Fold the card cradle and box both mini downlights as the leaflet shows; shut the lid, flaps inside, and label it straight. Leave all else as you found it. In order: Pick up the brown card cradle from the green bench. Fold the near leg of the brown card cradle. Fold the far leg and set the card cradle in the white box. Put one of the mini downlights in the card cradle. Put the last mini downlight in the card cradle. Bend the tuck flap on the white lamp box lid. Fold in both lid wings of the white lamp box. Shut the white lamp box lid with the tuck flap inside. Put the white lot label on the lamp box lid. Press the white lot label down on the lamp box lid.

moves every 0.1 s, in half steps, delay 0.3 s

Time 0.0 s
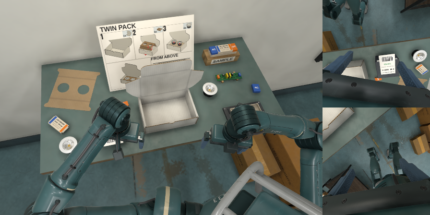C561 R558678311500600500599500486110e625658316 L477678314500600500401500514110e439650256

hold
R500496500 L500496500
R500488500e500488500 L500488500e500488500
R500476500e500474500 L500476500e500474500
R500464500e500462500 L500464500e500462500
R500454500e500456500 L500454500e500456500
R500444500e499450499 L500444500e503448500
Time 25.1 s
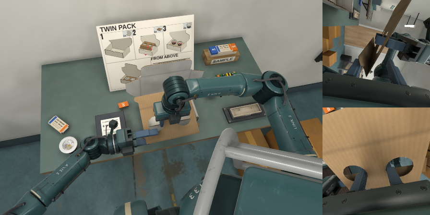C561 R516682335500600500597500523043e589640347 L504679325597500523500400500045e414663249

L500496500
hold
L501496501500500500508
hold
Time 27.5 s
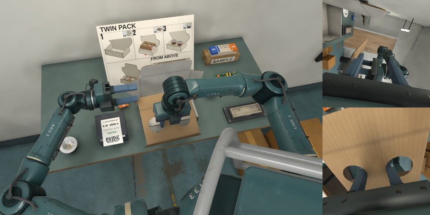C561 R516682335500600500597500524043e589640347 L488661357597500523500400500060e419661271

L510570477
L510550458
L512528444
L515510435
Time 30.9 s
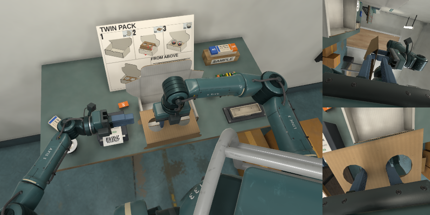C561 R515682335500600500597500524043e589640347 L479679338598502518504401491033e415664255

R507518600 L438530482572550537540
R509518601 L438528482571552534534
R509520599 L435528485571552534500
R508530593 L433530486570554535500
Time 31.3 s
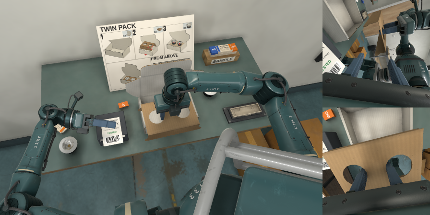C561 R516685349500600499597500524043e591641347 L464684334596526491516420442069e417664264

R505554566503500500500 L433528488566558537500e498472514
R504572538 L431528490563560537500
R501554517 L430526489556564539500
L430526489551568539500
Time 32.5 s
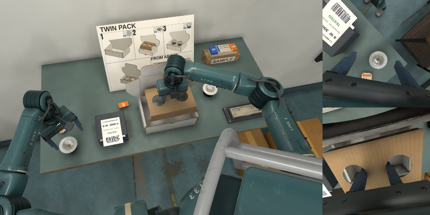C561 R518699369500600500597500524043e590647347 L423700327511599490428501431094e414654260

L494512500504506504500
L499504499
hold
hold
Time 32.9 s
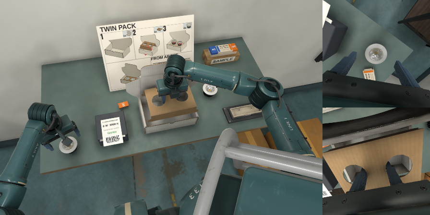C561 R518699369500600500597500524043e590647347 L418708327500600500417500444094e413654253

R493522502501498501500 L498524506
R488542505503498503500 L495548509
R490548505503498503500 L495554509
R496542502 L498540506
R501538499 L501530501
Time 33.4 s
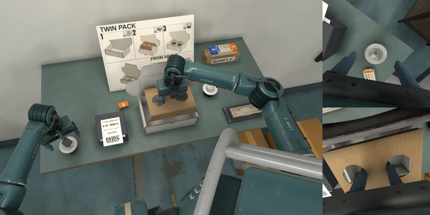C561 R517702369500600500597500524043e589650347 L417711327500600500417500444094e413655254

R501540499 L500524500503500500468
R500548500 L500516500
R500552500 L500506500500500500500
R500546500
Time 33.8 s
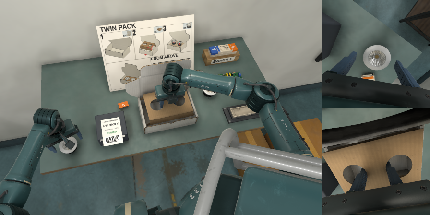C561 R516710369499600501597501525043e589654347 L417719329500600500417500444094e414658254

R500536503
R498522506
R496508510501500499514
R498502509501500499513
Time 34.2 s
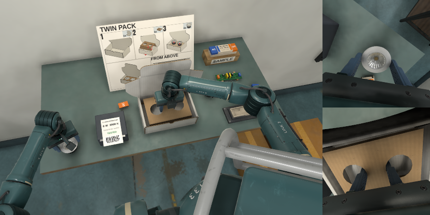C561 R516720369499600501597501525043e588658346 L417721329500600500417500444069e414658254

L500500500500500500490
hold
hold
hold
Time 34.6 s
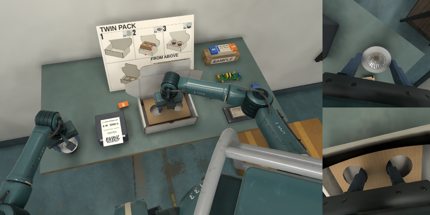C561 R516722371499600501597501525057e587659345 L417721329500600500417500444069e414658254

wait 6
R500450500 L500448500
R505406497500504500537 L504400504
R529398488500518500500 L526384513
R558424477499536501500 L552402522500502500500
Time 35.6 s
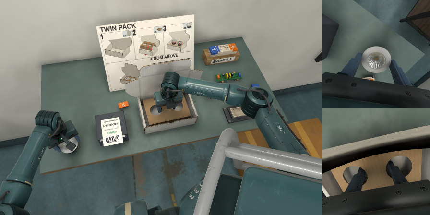C561 R516722371499600501597501525057e587659345 L417721328500600500417500444069e414658254

R587458471499554501500 L580428536500506500500
R606486468497568500500 L599452545500506500500e517496568
R612500473497580500500 L608466547500506500500e523498577
R612500485496586502500 L609472549500506500500
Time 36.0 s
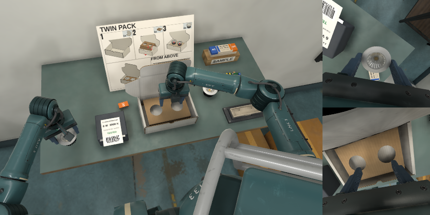C561 R522704369499600502599501512077e595650348 L422700331500600500417500445069e414654257

R605500499496588502500 L612480549500506500500
R593500516497590500500 L612486549500506500500e540490581
R578502532499590499500 L612494549500506500500e547486582
R567500548499588499500 L613500550501506499500e554490580
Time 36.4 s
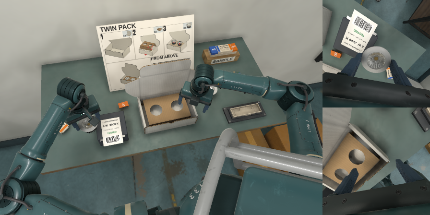C561 R547701364499600501588502452094e623650344 L447691342500600500414500449069e420654277

R554500566499588501500 L613508550501506499500
R543498581500588500500 L611514550501506499500
R530498596500588500500 L611520547500506500500
R516500605501584499500 L609526546500506500500
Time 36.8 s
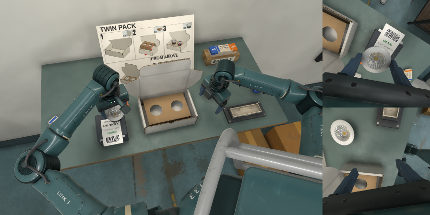C561 R563701372500600500541500409094e632650341 L471690352500600500412500453069e432652294

R508520587501564499500 L599528542
R504538562503542500500 L583526536501504499500
R501538538503524500500 L558520525
R500524521503512500500 L535512515
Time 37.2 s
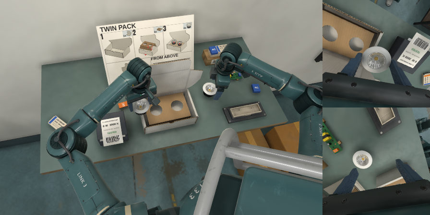C561 R568701389500600499486499401094e627650343 L491694362500600499410499456069e444653305

R499510510 L516506506501502499500
R500504503500502500500
hold
hold
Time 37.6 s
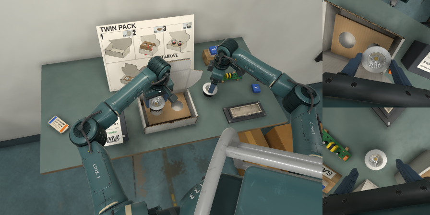C561 R568708399500600500465500407094e621653345 L504699368500600500409500458069e455654312

R497504500500470500500 L498522506
R497510500500440500500 L495544512
R499516499500428500500 L495556509
R500514500500428500500 L497550503
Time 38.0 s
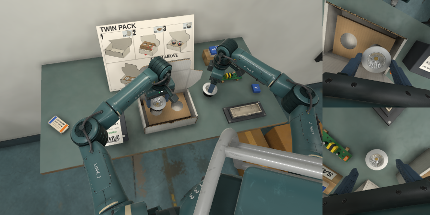C561 R568709399500600499465499406094e620653345 L505699368501600500409500459069e456655312

R500512500501428499500 L500544500
R500512500500428497500 L500542500
R499516499499428499500 L500536500
R500516500499428499500 L501528499500500500514
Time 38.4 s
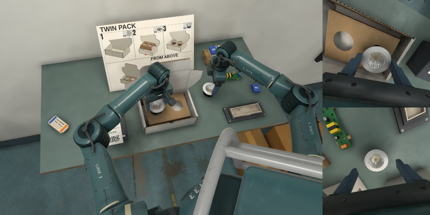C561 R568711399500600500510500400094e620654345 L504709369500600500409500459069e457659312

R500522500500430500500 L501514499500500500513
R500528500500436500500
R500530500500458500500 L500502500
R500530500500482500468
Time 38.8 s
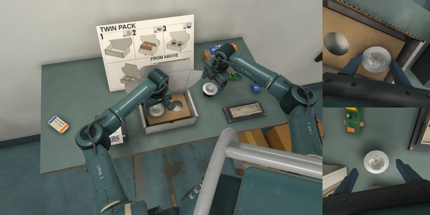C561 R568714399500600500559500419094e619654345 L504717369500600500409500459073e457662311

R500520500
hold
hold
hold
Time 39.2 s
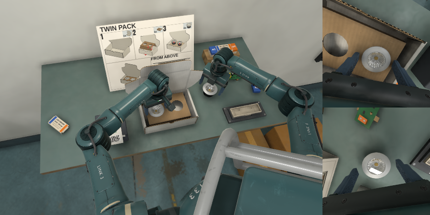C561 R568721399500600500581500441084e619657345 L504717369500600500409500459082e457662311

hold
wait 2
R500450500500500500490 L500450497497496500500
R498400496500498500500 L498400487493488499460
R499376477500492500500 L499380459478468494460
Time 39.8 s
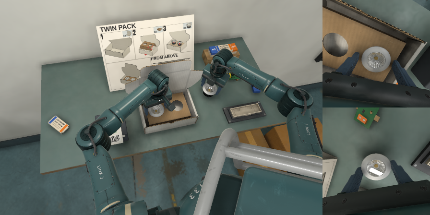C561 R568721399500600500581500441069e619657345 L504717369501600500409500459082e457662311

R497392452499482499500 L498396426461446487464e471448493
R484418427497466500500 L499412414451432483500e460434488
R462438410497454500500 L499418411445426483500e452448479
R434466412499448499500 L499424416444424482500
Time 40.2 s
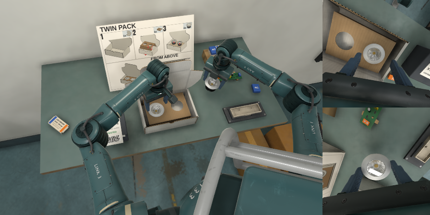C561 R567705397500600500582500443068e622650345 L504701365503600493414499449067e455656312

R407488431499448499500 L498426426445424481500
R389514453497452500500 L496434441445422481500
R382530470500458500500 L496438451442422481500
R383538487500464500500 L493444462442424481500
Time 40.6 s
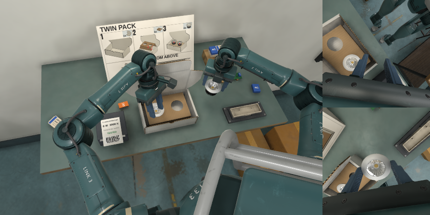C561 R561691381500600501595500470068e625646344 L504684348527590466449483416040e446647307

R389540495501470501500 L491446471441426482500
R432526498501482501500 L486454482437432487500
R473510500 L484458491429436490500
L482464500423446493500
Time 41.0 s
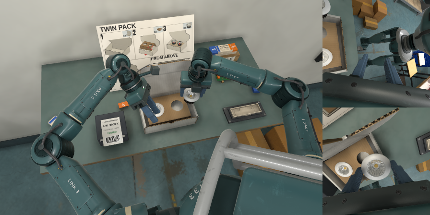C561 R534697374501600499600499504068e602648348 L503669336565565460499448415040e431650293

L479468506417454494500
L474476517415460494500
L470482527415462494500
L470486537415464494500
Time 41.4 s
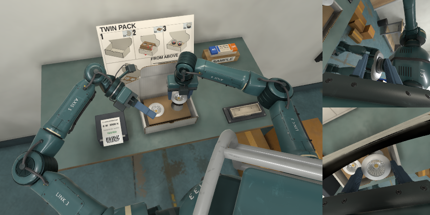C561 R528700373500600500600500509068e599649348 L499660335586538466523412458040e424652285

L467492546412464494500
L465500557412464494500e498502493
L463506566415464494500e500498497
L461514577412464494500
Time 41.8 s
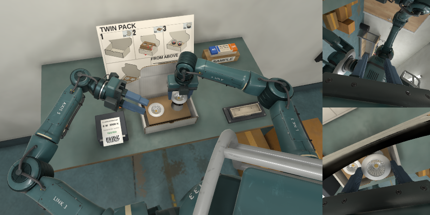C561 R528700373500600500600500509068e599649348 L493657341596513475519405524040e423654282

L458522586412464494500
L456526595415464494500
L458530599416466495500
L484526585432472496500
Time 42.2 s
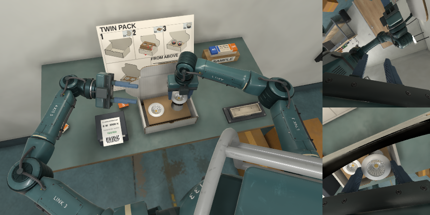C561 R528700373500600500600500509068e599648348 L484658356600498498501439579040e424654283

L511520569452480497500
L520512547470486498500
L514508529482492500500
L506504514492496501500
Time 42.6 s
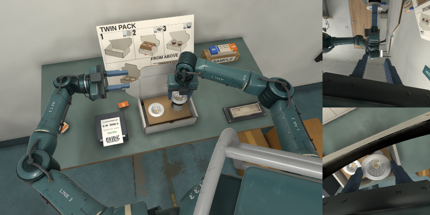C561 R528700373500600500600500509068e599648348 L478664374598498522478489597040e428654290

hold
hold
hold
hold
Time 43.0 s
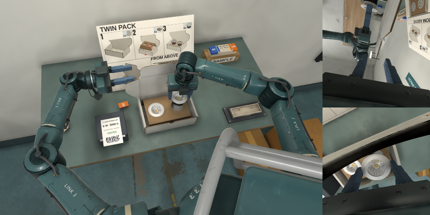C561 R528700373500600500600500509068e599648348 L480665380596500527473500596040e430654292

R501524499
R500546497
R501556499
R500548500
R501544499
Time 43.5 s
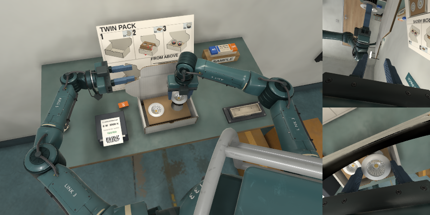C561 R528701373500600500600500509068e599649348 L480665380596500527473500596040e430654291

R500542500
R500534500
R499526499500500500514
R500512500500500500513
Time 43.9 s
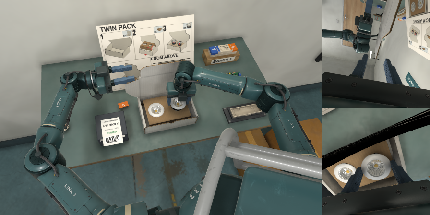C561 R528713373500600500600500509068e599655347 L480665380596500527473500596040e430654291

hold
hold
R501494499
R501456499
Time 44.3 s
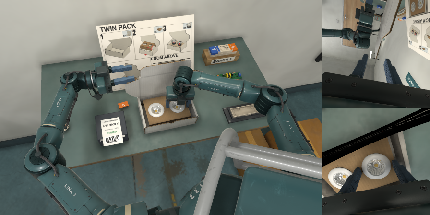C561 R528717373500600500600500509081e598657347 L480665380596500527473500596040e430654291

R505414494499506501460
R525406472493524505460
R549420450486542509463
R568434448480560514500
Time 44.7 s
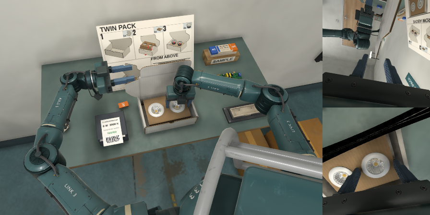C561 R528711373500600500600500508077e600653347 L480665380596500527473500596040e430654291

R574438459477572517500
R571438486474580517500
R563438519474580517500
R554440556475578516500 L500500500
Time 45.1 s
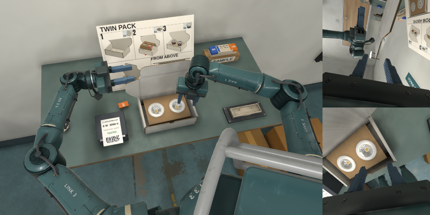C561 R539695364491599491596507475041e618649346 L480665380596500526474500596040e430654291

R543446581478572515500
R533450599480564514500
R525458602484554512500
R516466597488544508500
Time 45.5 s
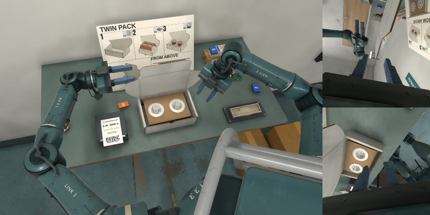C561 R552682370472595485566508426036e631647342 L481665380596500526474500596040e430654291

R512472586492536506500
R508480563496524504500
R504488538497514503500
R501496517
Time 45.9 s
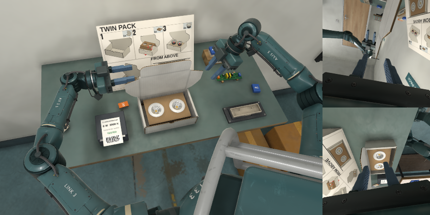C561 R556673391459590486534501406036e625644344 L481665380596500527473500596040e430654291

hold
hold
hold
L523498507504502501500
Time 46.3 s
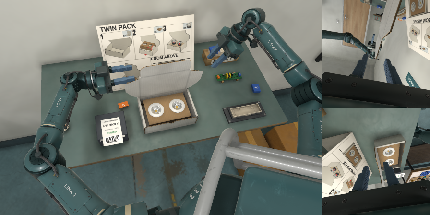C561 R557671398456589488525499403036e622643345 L480665380596500527473500596040e430654291

L548496513511504502500
L556496515
L545500510504502501460
L523500504
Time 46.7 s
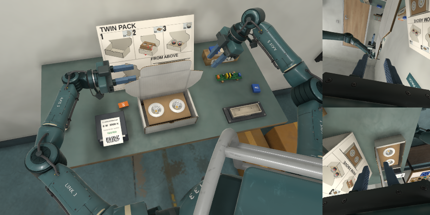C561 R557671398456589488525500403036e623643345 L485665381597500525475496597040e432654293

L507500501
hold
hold
hold
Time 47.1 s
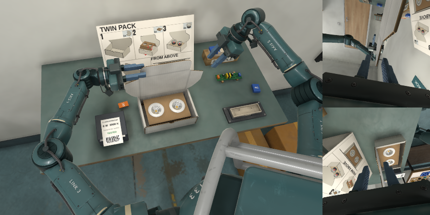C561 R557671398456589488525500403036e623643345 L491665383597500524476494597023e433655295

hold
hold
L501500496504500501500
L504504480533500508500
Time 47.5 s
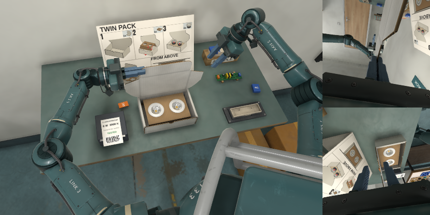C561 R557671398456589488525500403036e623643345 L491665383597500524476494597002e433655295

L510508461565500515500e473512468
L511514451582500519500e468516458
L510518453586500518500e473524458
R500500503500502500500 L509524460586500518500e481528461
L508528461588500519500
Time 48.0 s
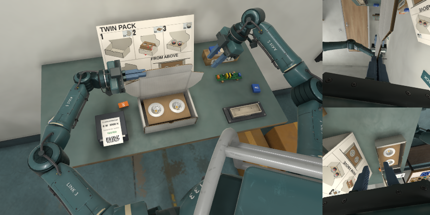C561 R557671398456589488525500403036e623643345 L493666377597500524477464590002e429657289

R500500500 L508530464588500519500
L507532471585500519500
L504534480586500518500
L503534487588500519500
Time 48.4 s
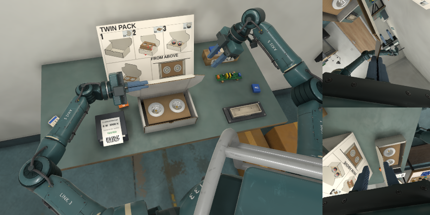C561 R557671398456589489525500403036e623643345 L494670369597500525485420558002e426661283

L501534496588500519500
L500532500585500519500
L499532507585500519500
L498530511586500518500e519528506
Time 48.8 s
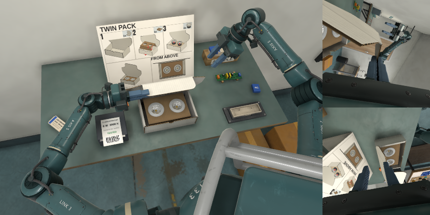C561 R557671398456589489525500403036e623643345 L496677365597500525500400502002e425669279

L497526516586500518500
L494522519586500518500
L494520522585498519500
L494518522579498517500
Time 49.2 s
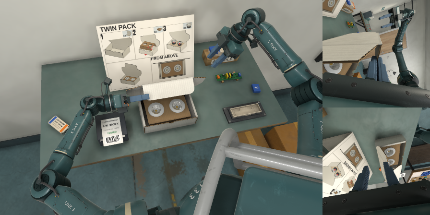C561 R557671398456589489525500403036e623643345 L495684366597500524514418444002e429676279

L498510514552500511500
L500502506516500503500
L501492499474500493500
L501484493443500486515
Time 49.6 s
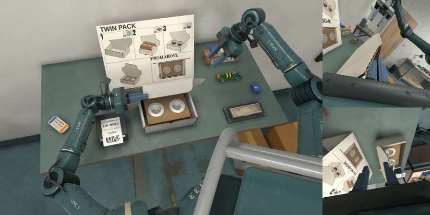C561 R557671398456589489525500403036e623643345 L494688370597501524523466409002e434681282

L502478491428500482514
L501480493425500482500
L501478496424500483500e482470500
L501474499424500483500
